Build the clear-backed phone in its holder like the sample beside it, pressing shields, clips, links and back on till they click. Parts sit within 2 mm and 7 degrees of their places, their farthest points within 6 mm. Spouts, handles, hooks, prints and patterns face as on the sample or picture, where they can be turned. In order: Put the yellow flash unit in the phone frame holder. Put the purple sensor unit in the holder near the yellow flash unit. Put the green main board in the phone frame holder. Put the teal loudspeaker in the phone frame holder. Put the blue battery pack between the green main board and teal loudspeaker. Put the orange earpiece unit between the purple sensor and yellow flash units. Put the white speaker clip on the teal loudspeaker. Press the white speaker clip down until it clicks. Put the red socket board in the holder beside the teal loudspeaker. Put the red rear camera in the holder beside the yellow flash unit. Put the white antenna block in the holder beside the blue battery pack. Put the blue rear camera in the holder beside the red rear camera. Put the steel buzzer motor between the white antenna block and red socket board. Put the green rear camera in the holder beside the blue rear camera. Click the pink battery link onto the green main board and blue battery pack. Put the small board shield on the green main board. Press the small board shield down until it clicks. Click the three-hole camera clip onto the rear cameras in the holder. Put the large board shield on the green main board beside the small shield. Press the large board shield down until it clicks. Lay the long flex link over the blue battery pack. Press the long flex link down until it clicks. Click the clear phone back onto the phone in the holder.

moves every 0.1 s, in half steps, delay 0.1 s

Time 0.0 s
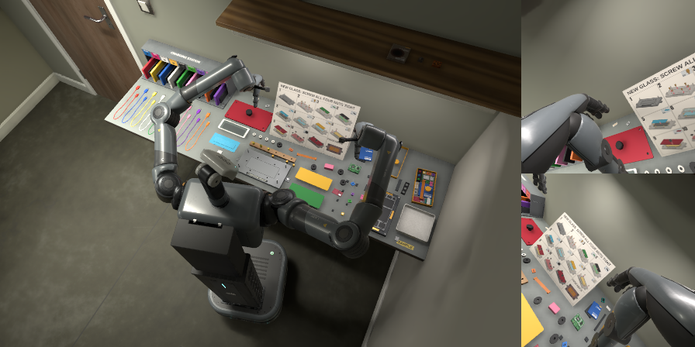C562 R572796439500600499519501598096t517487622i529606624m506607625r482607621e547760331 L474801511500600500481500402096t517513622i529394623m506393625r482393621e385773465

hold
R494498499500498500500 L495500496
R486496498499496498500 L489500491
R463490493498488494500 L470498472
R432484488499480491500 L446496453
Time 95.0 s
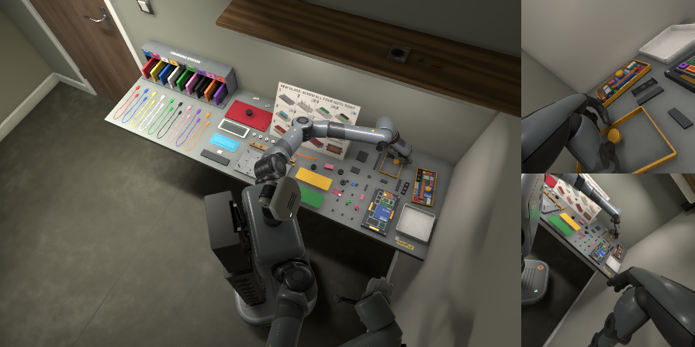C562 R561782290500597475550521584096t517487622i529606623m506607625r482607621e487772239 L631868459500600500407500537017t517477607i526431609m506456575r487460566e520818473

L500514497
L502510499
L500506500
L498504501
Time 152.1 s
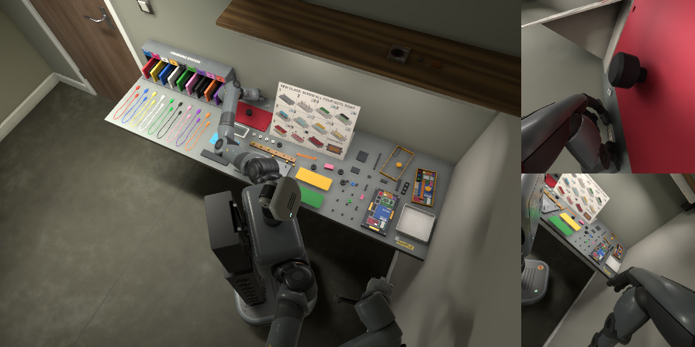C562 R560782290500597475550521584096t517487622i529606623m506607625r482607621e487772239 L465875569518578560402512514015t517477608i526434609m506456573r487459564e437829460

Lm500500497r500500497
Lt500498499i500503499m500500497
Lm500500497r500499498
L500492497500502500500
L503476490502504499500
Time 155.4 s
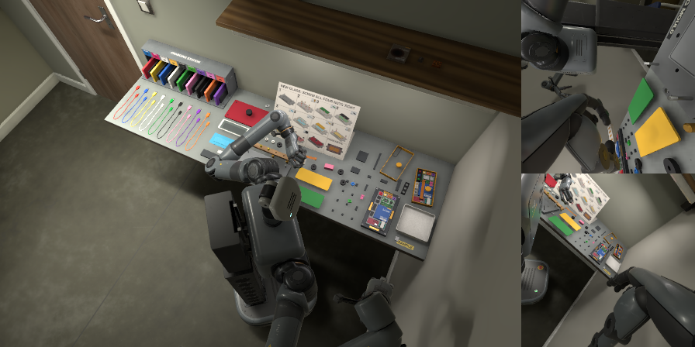C562 R560782290500597475550521584096t517487622i529606623m506607625r482607621e487772239 L525846447571564470521521595015t517476608i526433610m506456568r487459560e427837440

L574510442501512502500m500500499
L575512443502510503500t500497499i499505498r500500499e552508554
L576512445504508502500m500500498e557504558
L579514445504506502500r500499498e567506555
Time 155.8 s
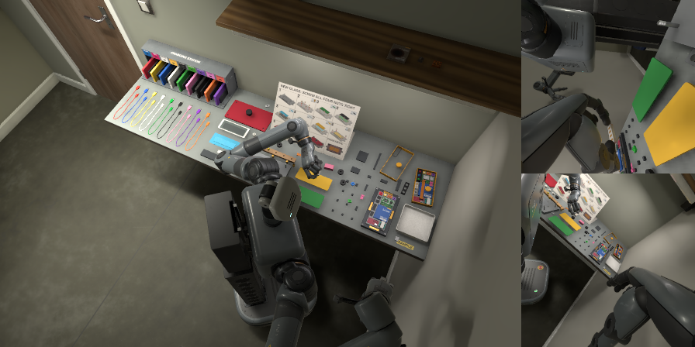C562 R560782290501597475550521584096t517487622i529606623m506607625r482607621e487772239 L540848434567566465530519593015t517476608i526434609m506456567r487459560e437840450

L581516448505506504500m500500498
L582518450505504504500
L583518455505502504500
L585518453505502504500
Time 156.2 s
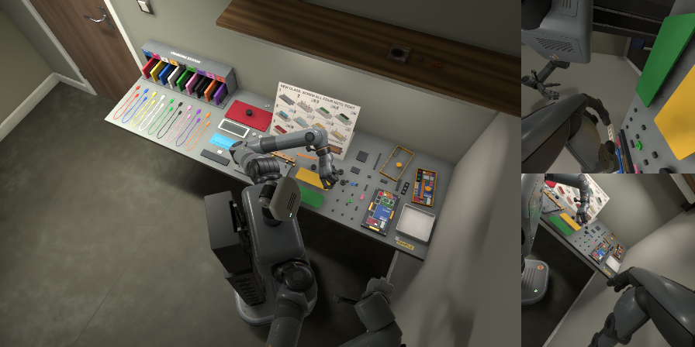C562 R560782290501597475550521584096t517487622i529606623m506607625r482607621e487772239 L557852422563569464535517592015t517476608i526434609m506456565r487458558e454841462

L586520455507500503500
L589522455507500503500
L589522455505500504500
L590524457505498504500
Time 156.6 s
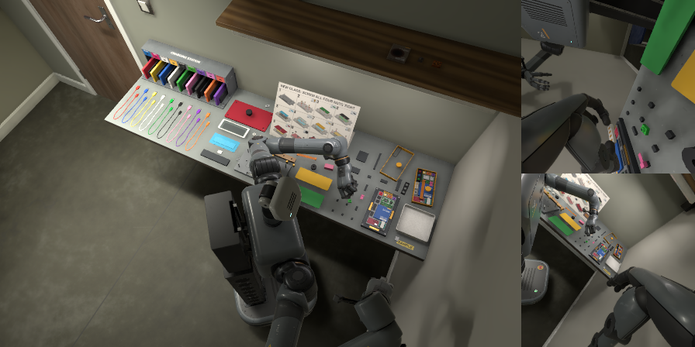C562 R560782290501597475550521584096t517487622i529606623m506607625r482607621e487772239 L576856412560573466536514592015t517476608i526434609m506456565r487458558e475842468

L584532459505498504500
L576542465505498504500
L556542474504498502500
L534532485
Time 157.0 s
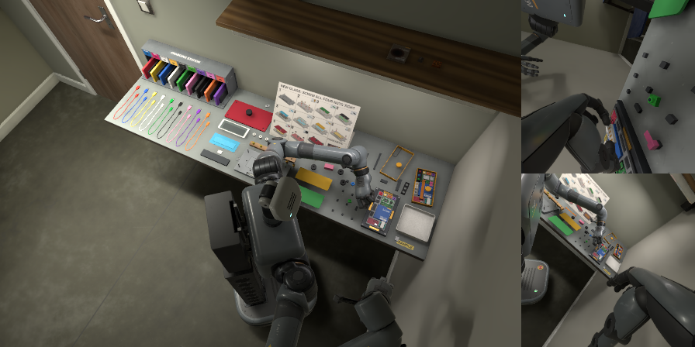C562 R561782290501597475550521584096t517487622i529606623m506607625r482607621e487772239 L593863403557576469535512593015t517476608i526434609m506456565r487458558e495845466

L515518494
L504508499502500499500i500504498
Lt501499499i500503499m500500501r500500501
Lm500500502r500501502
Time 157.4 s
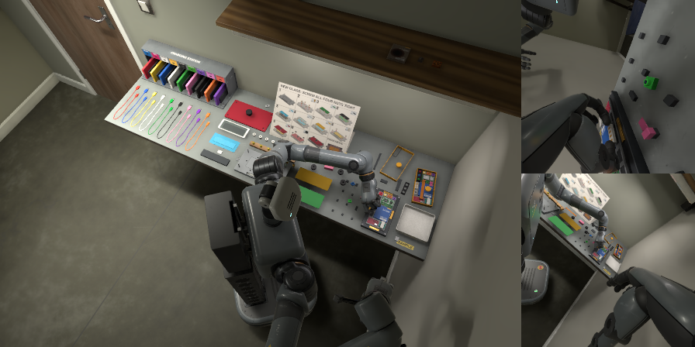C562 R560782290500597475550521584096t517487622i529606623m506607625r482607621e487772239 L598868401557576470535511593015t517476608i526434609m506456565r487458558e499846464

Lm500500503
L500500500501500504500
L502500499504500509500
L503500500505500511500
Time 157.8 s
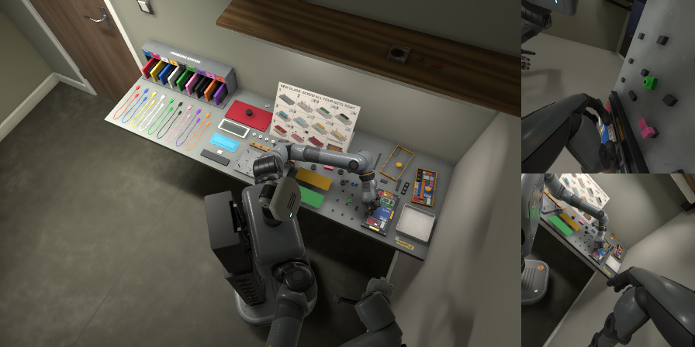C562 R560782290500597475550521584096t517487622i529606623m506607625r482607621e487772239 L598868401556577470535511593015t517476608i526434610m506456568r487459560e499846464

L503502500507498513500
L502500499506498515500
L502500499506500515500
L502500499505500514500
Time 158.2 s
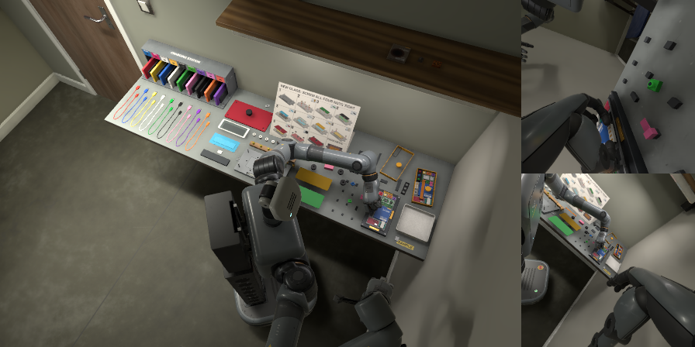C562 R560782290500597475550521584096t517487622i529606623m506607625r482607621e487772239 L598868401549583474533510594015t518476608i526434610m506456568r487459560e504844464

L502500499507500513500
L502502499505500511500
L502504499
L500506500
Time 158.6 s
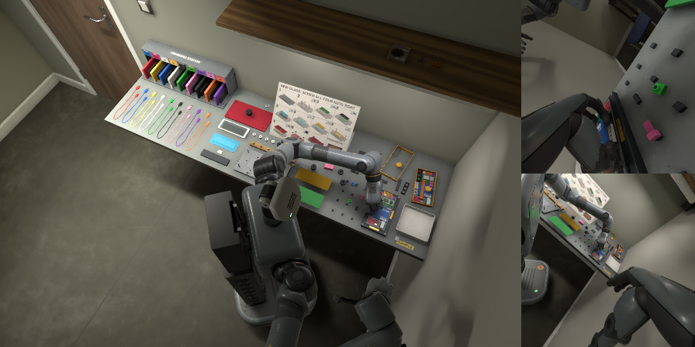C562 R560782290500597475550521584096t517487622i529606623m506607625r482607621e487772239 L598869401540589478533509594015t518476608i526434610m506456568r487459560e509842464

L498506501
hold
hold
hold
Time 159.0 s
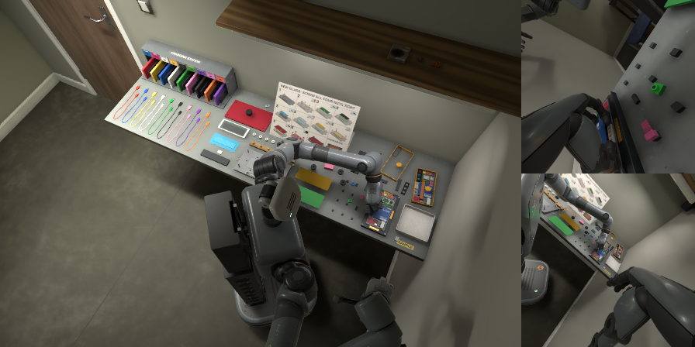C562 R560782290500597475550521584096t517487622i529606623m506607625r482607621e487772239 L598870401540589478532509594015t517476608i526433610m506456568r487459560e509842464

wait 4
Li500502499
Lt500501500i500501500
Li500499500
Lt500502500i500498500
Lt500503500i500497500
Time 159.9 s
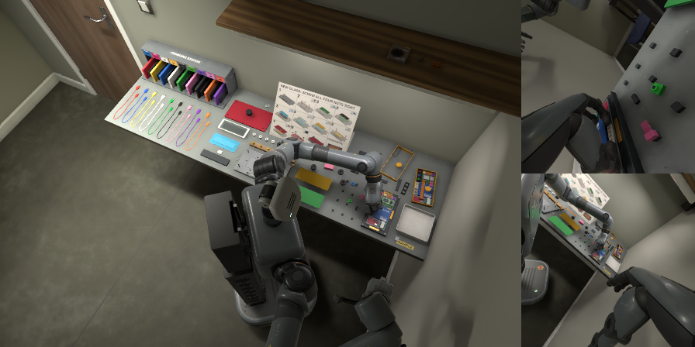C562 R560782290500597475550521584096t517487622i529606623m506607625r482607621e487772239 L598870401540589478532509594016t517477608i526433610m506456568r487459560e509842464

Lt500503500i500496500
Lt500501500
Li500497500
hold
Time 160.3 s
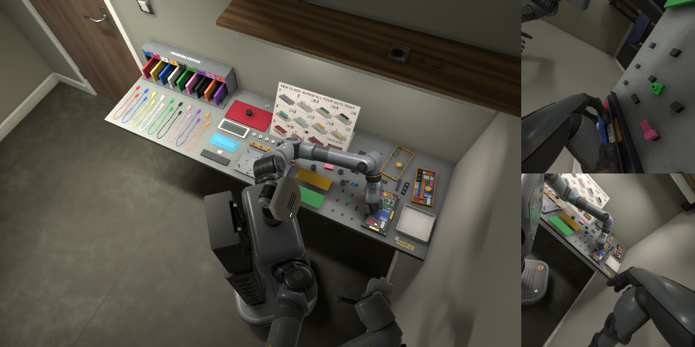C562 R560782290500597475550521584096t517487622i529606623m506607625r482607621e487772239 L598870401540589478532509594020t517479608i526429609m506456568r487459560e508842464

hold
L497490502501496502500t500495500i500505500m500500507r500501507
L493480510502492503500
L486478525504480509500i500505500
L477484536506468515500t500498500i500503500
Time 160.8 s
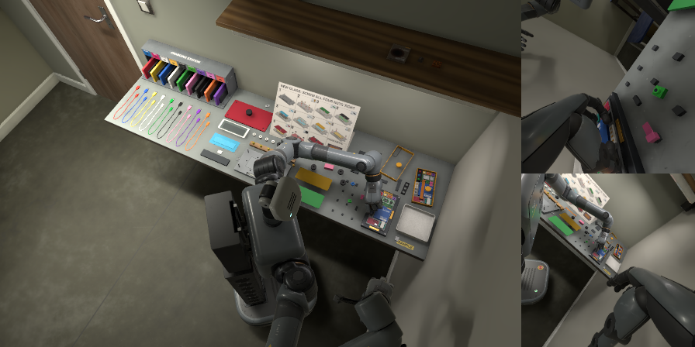C562 R561782290500597475550521584096t517487622i529606623m506607625r482607621e487772239 L597868402540590480530508595015t517476608i526432609m506456573r487460565e508841465

L471492548505456521500
L469496557505450524500t500498500
L466498559504450526500t500500499i500503499m500500499r500500499
L466500559503450528500i500500499m500501500r500500499
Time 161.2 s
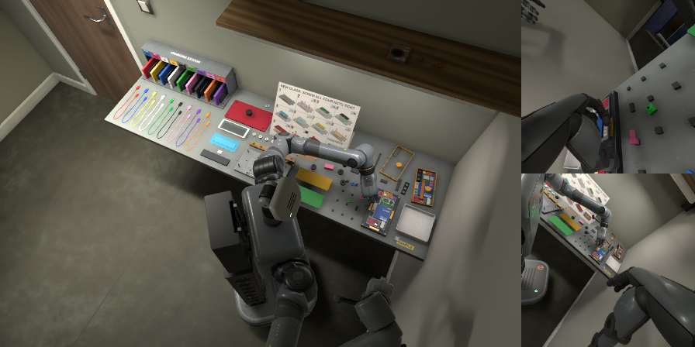C562 R560782290500597475550521584096t517487622i529606623m506607625r482607621e487772239 L591866413530595494498507600011t518473608i526435609m506456575r487460567e499838470

L467504561500448527500t499500500m500501500r500500499
L469508562497448527500t500499500i500499500m500500501r500500501
L471522556495454524500m500499500r500500501
L475534548494462519500
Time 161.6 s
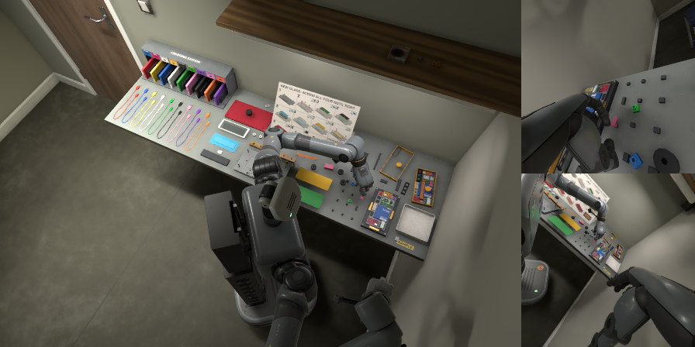C562 R560782290500597475550521584096t517487622i529606623m506607625r482607621e487772239 L584867426510599502460502592010t517473608i526435608m506457575r487460566e488835474

L483532532497474512500
L492522516499486506500
L497510507
L500502503500500500500
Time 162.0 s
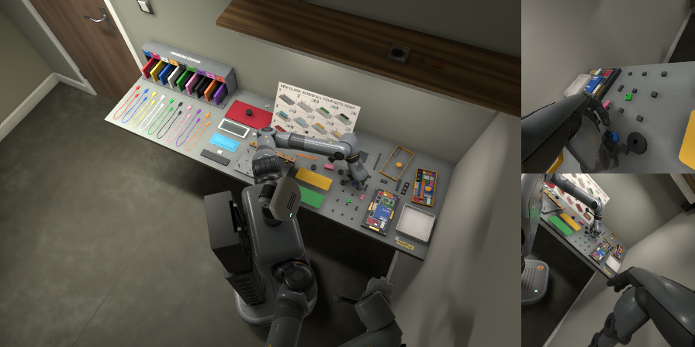C562 R560782290500597475550521584096t517487622i529606623m506607625r482607621e487772239 L579873433500600500442500582010t517472607i526435608m506456575r487460567e481835474

L500500500
hold
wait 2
L502498499
L500498497
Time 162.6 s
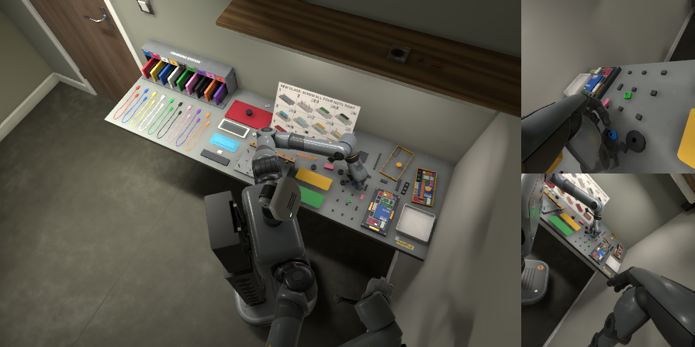C562 R560782290500597475550521584096t517487622i529606623m506607625r482607621e487772239 L579873434500600500442500582010t517472607i526435608m506456575r487460567e481835474

hold
L500500500
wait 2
L500504500
L500508500498498501500
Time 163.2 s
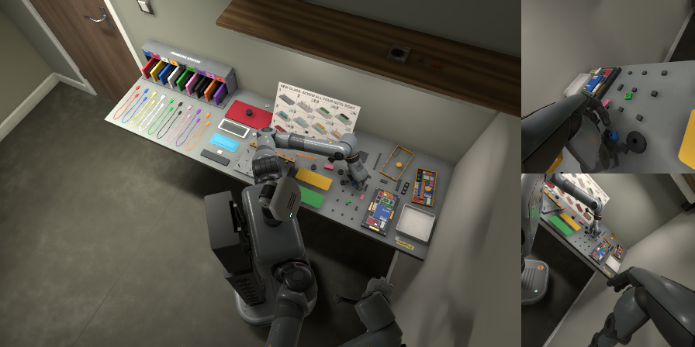C562 R560782290500597475550521584096t517487622i529606623m506607625r482607621e487772239 L579873433500600500442500582010t517472607i526435608m506456575r487460567e481835474

L498510501
L498508501
L500506500
L500504500
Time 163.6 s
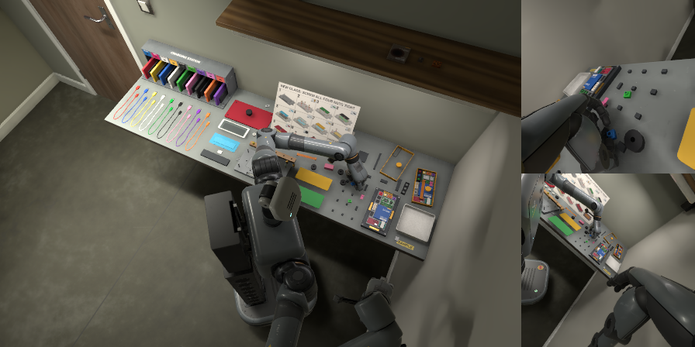C562 R560782290500597475550521584096t517487622i529606623m506607625r482607621e487772239 L579875434500600499441501581010t517472607i526435608m506456575r487460567e481836474

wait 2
L500500500
hold
Lt500498500i500502500
Lt500496500i500504500
Lt500496500i500504500
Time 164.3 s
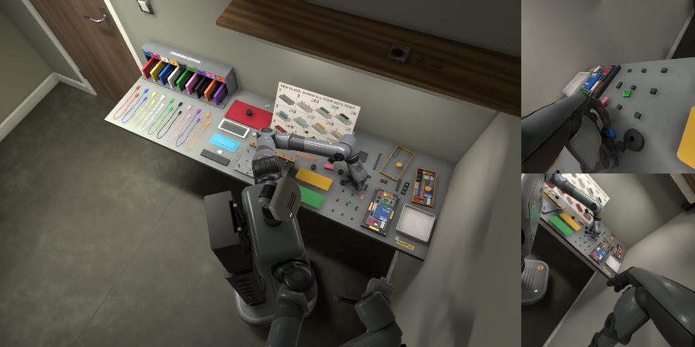C562 R560782290500597475550521584096t517487622i529606623m506607625r482607621e487772239 L579875434500600499441501581009t517471607i526436609m506456575r487460567e481836474

Lt500497500i500504500
Li500504500
Lt500499500i500504500
Lt500498500i500504500
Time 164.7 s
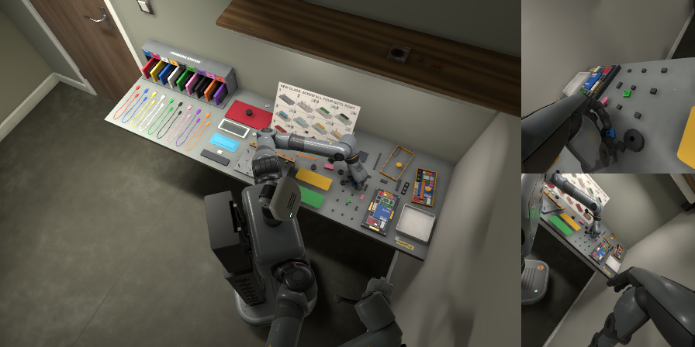C562 R560782290500597475550521584096t517487622i529606623m506607625r482607621e487772239 L579875434500600499441501581003t518468607i525441609m506456575r487460567e481836474

Lt500501500i500501500
Lt500498499i500502499m500500499r500500498
Lt501497498i500503498m500500497r500500497
Lt501495498i500504498
Lm500500497r500500497
Lm500500497r500500497
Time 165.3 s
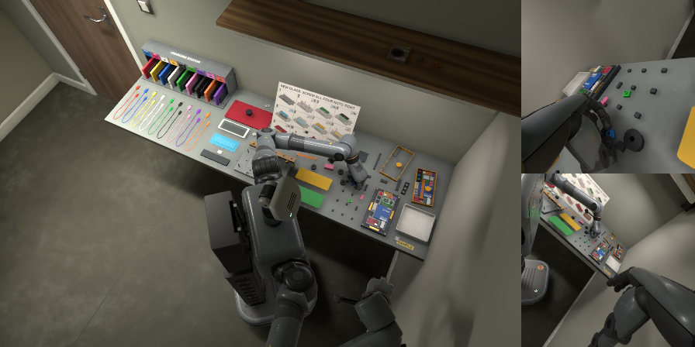C562 R560782290500597475550521584096t517487622i529606623m506607625r482607621e487772239 L579875434500600499441501581003t517468608i525443609m506456572r487460564e481836474

Lm500500497r500500497
Lm500500497r500500497
L500498500
L503484498500498500500m500500497r500499498
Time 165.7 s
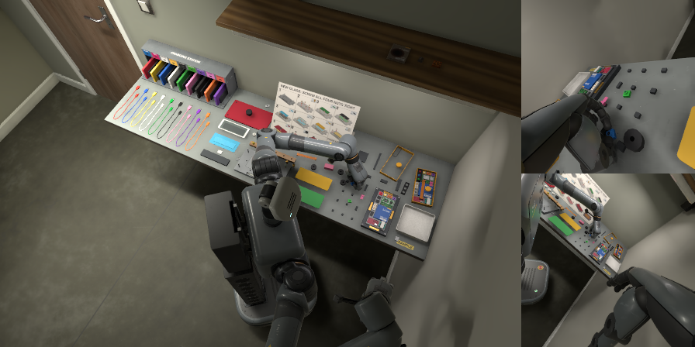C562 R560782290500597475550521584096t517487622i529606623m506607625r482607621e487772239 L579875434500600499441501581003t517468608i525443609m506456569r487460561e481836474

L508468494500494500500
L520454483500486500500
L531448475500478500500m500500499r500499499
L543464467500470500500
